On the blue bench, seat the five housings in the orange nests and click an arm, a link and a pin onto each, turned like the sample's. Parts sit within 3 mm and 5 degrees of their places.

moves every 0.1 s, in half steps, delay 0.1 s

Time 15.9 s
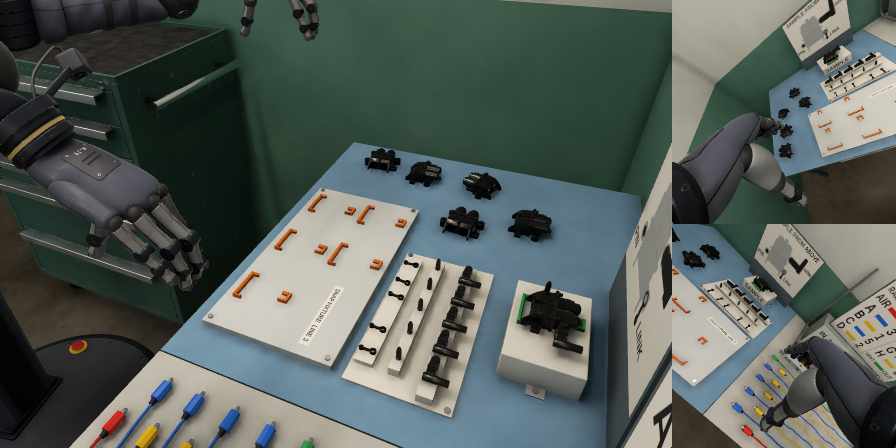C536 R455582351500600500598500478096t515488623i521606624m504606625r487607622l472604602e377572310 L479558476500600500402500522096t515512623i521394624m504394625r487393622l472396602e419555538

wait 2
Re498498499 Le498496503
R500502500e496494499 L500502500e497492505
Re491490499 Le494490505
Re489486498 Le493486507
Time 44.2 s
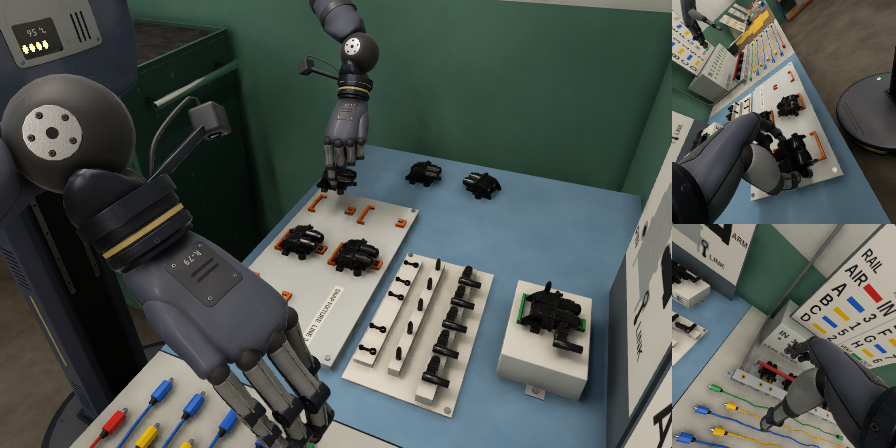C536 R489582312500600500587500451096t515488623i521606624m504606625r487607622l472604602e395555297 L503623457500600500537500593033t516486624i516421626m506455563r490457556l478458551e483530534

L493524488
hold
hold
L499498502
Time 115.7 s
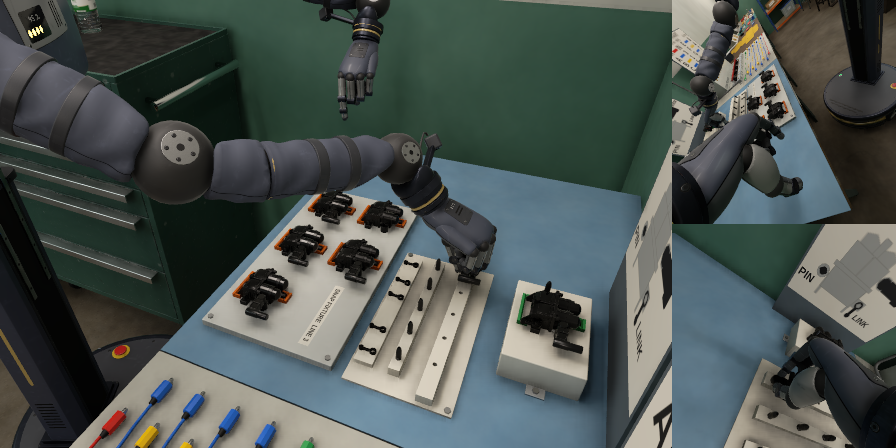C536 R556628404512599504588491454002t515533624i516556626m507544564r490541557l478541552e459568375 L512607510500600500533500594045t515494624i515412626m506456574r490460566l478461560e449540542

R477442523e498496467
R456456543503500499500t501512496i502489496m500501499r500502499
R438478559504500501500
R432490568
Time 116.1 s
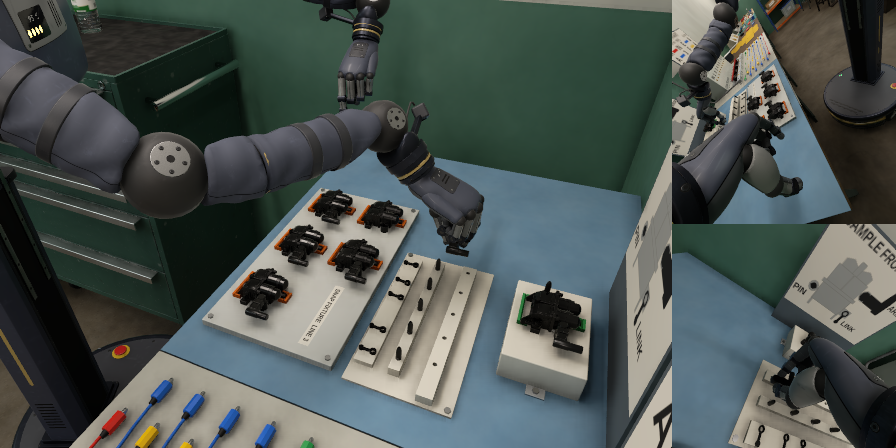C536 R548620411512599505588492453002t515534624i516556626m507545563r490543556l478541551e457570369 L512607510500600500533500594045t515494624i515412626m506456574r490460566l478461560e449540542

R431498569503500502500
R431500569503500502500
R431506569503498502500
R432514568503498502500e484522520
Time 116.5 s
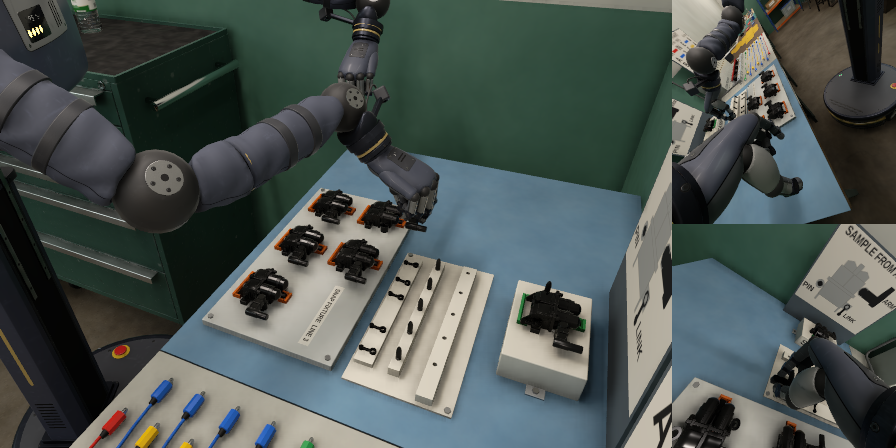C536 R534620426512599508588493454002t515534624i516556626m507545563r490543556l478541551e453576372 L512607510500600500533500594045t515494624i515412626m506456574r490460566l478461560e449540542

R444524554e485518519
R468538534502500501500e486516517
R485538514
hold
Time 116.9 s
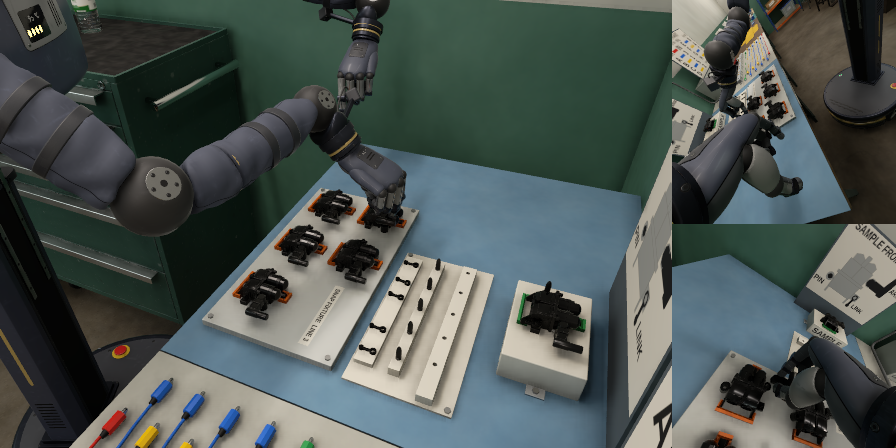C536 R525627434511599509589495454002t515534624i516556626m507545563r490543556l478541551e450579376 L512607510500600500533500594045t515494624i515412626m506456574r490460566l478461560e449540542

hold
hold
R501502498504502505500
R501504496507504512500
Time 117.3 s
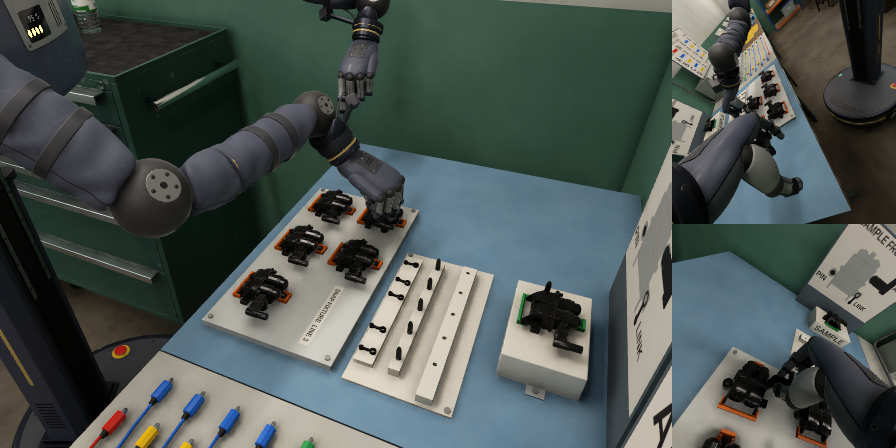C536 R525627434508599511588498453002t515534624i516556626m507545563r490543556l478541551e450579376 L512607510500600500533500594045t515494624i515412626m506456574r490460566l478461560e449540542

R501502496505504511500
R501500498
R500502500
R500504500
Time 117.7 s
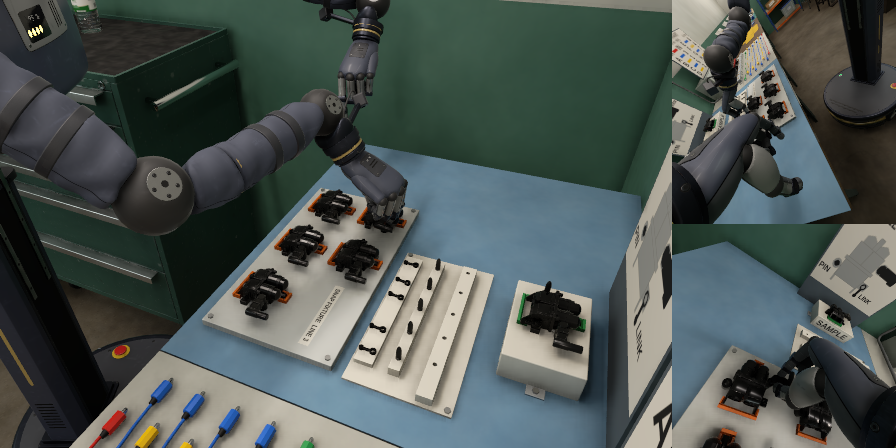C536 R525628434505599512588501452002t515534624i516556626m507545563r490543556l478541551e450579376 L512607510500600500533500594045t515494624i515412626m506456574r490460566l478461560e449540542

R498506499
R500506500
R500508500
R500508500
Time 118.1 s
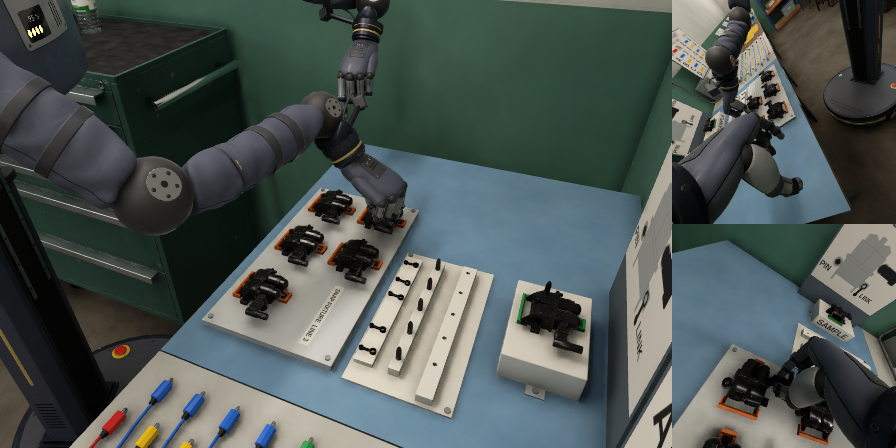C536 R525629434505599512588501452002t515534624i516556626m507545563r490543556l478541551e450579377 L512607510500600500533500594045t515494624i515412626m506456574r490460566l478461560e449540542

R498510499
R498510499
R500508500
hold
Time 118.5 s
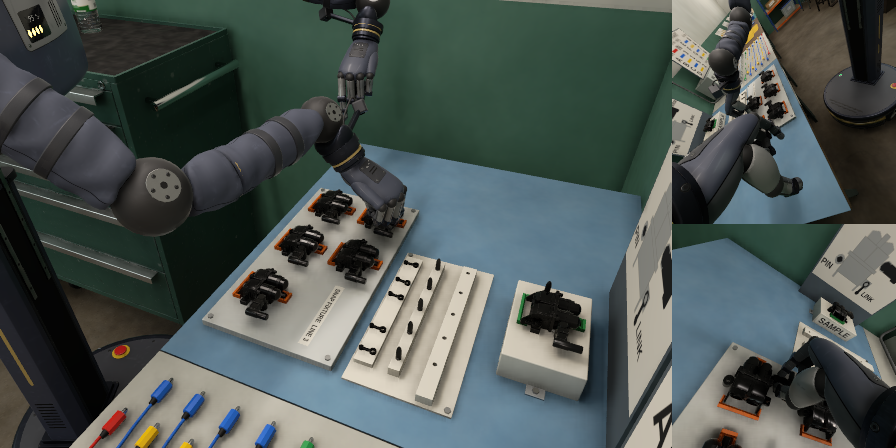C536 R525631434505599512588501452002t515533624i516556625m507545563r490543556l478541551e449580377 L512607510500600500533500594045t515494624i515412626m506456574r490460566l478461560e449540542

hold
Rt501509498i501492498
Rt500503499i500497499
Rt500499500i500501500
Rt500498500i500502500
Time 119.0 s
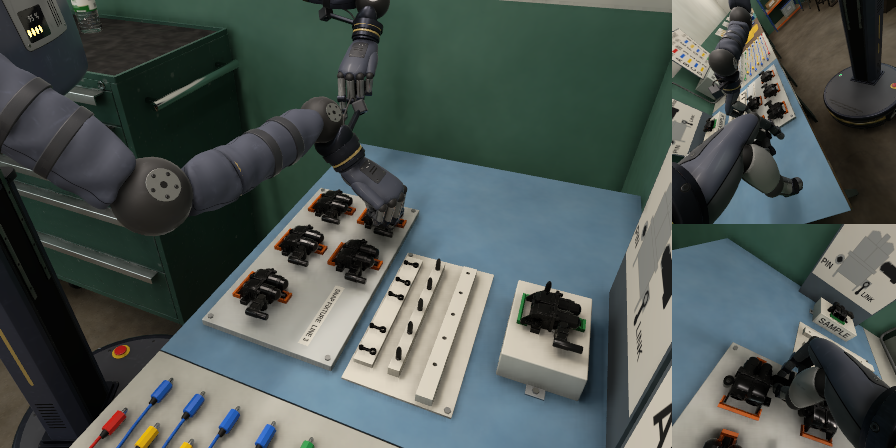C536 R525631434505599512588501452004t515532624i516557626m507545563r490543556l478541551e449580377 L512607510500600500533500594045t515494624i515412626m506456574r490460566l478461560e449540542

Rt500497500i500503500
Rt500496500i499504500
Rt500496500i499507500m500499505r500498504l500499502
Rt500499500m500499504r500499504l500498505
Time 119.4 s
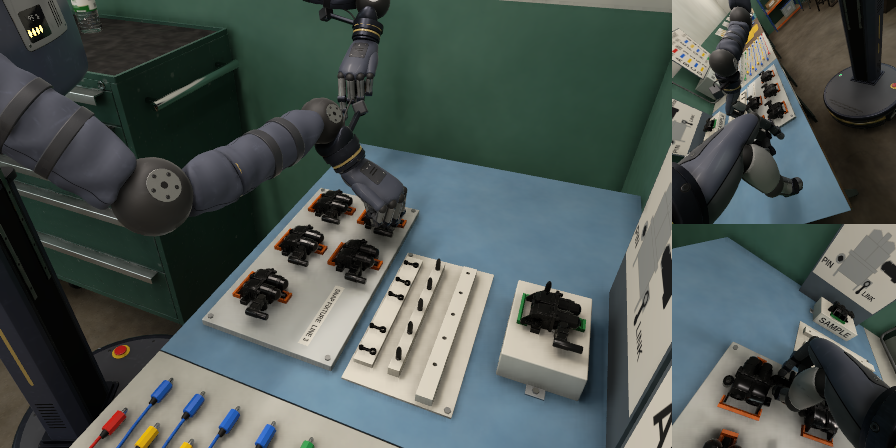C536 R525631434505599512588501452009t514528624i516561626m507545563r490543556l478541551e449580377 L512607510500600500533500594045t515494624i515412626m506456574r490460566l478461560e449540542

Rm499499507r500498507l500499504
hold
R500498500m500501504r500501503l501500502
R498492499m500500502r500500502
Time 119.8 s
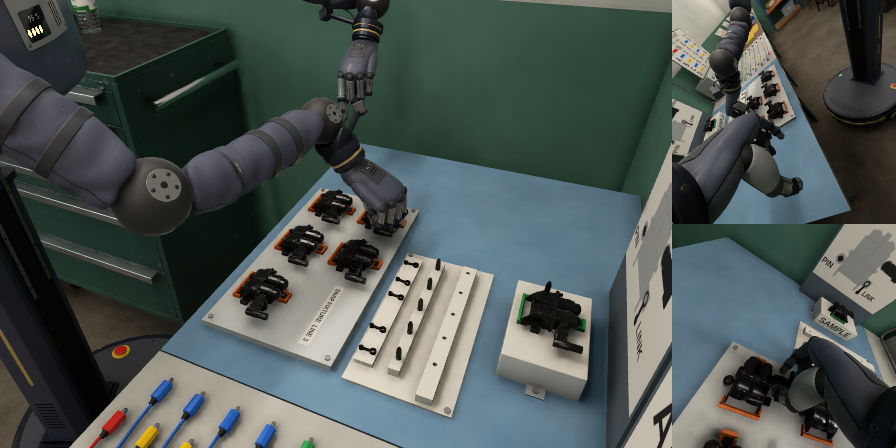C536 R525631434505599512588501452012t515528624i515566626m506544570r490541563l478540556e449580377 L512607510500600500533500594045t515494624i515412626m506456574r490460566l478461560e449540542

R498484499m500500502r500500502l500500502
R495478504m500500502l500500502
R490478510m500500502
R484486520m500500502
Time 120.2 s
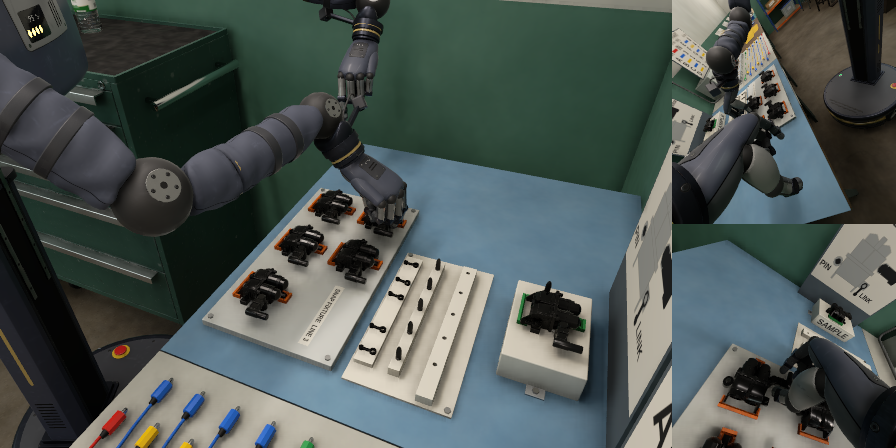C536 R524627435505599512588501452012t515528624i515566626m506544573r490541565l478540559e450579377 L512607510500600500533500594045t515494624i515412626m506456574r490460566l478461560e449540542

R480494523
R484500516l501499501
hold
hold
